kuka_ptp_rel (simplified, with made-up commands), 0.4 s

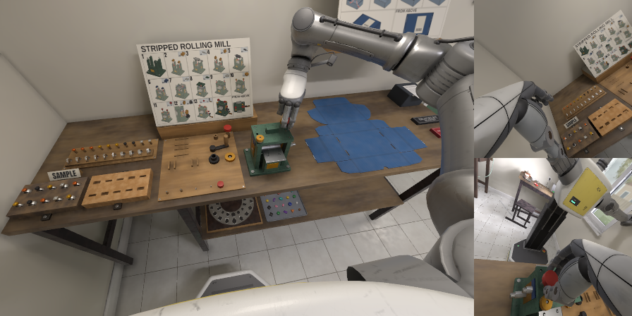R joints 76 60 -65 91 129 -100 -98, 572 -255 200, -2 0 -100, -86 51 2, 26, tips 15 29 134, 26 72 135, 7 71 135, -11 47 60. L joints -1 90 47 122 95 -98 32, 435 517 445, 0 0 -100, -100 0 0, 104, tips 9 10 133, 25 -112 135, 6 -113 135, -11 -113 131. Torso joints 714. Base. Head -9 51. Camera 130 -10 599, 61 -10 -78, -16 -99 0

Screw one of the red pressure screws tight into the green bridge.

R: PTP_REL {A1 -3.07, A2 11.63, A3 -1.02, A4 12.04, A5 -1.89, A6 27.96, A7 32.05}
R: GRIP(10.9)
R: SET_thumb({thumb_x -0.1, thumb_y 2.3, thumb_z -0.7})
R: SET_index({index_x 0.6, index_y -0.9, index_z -0.1})
R: SET_middle({middle_x -0.1, middle_y -1.1, middle_z -0.1})
L: PTP_REL {A1 -0.13, A2 -0.27, A3 -0.04, A4 0.18, A5 -0.21, A6 0.06, A7 -0.04}
SET_torso({t1 1.9})
